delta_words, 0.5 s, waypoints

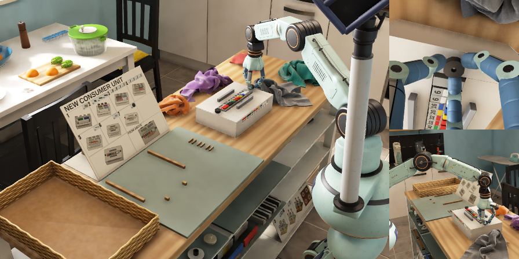R 258 974 1884, -1 100 2, 57 2 -82, 22, tips 0 -19 146, 17 8 146, -15 10 146. Base. Camera 1074, 0 54 84, 100 0 0

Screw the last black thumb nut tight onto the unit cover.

R left 1 up 12 away 1 tipnear 1 ccw 25 tipright 1 close 2t500502501i497500501m501499501 B500500500
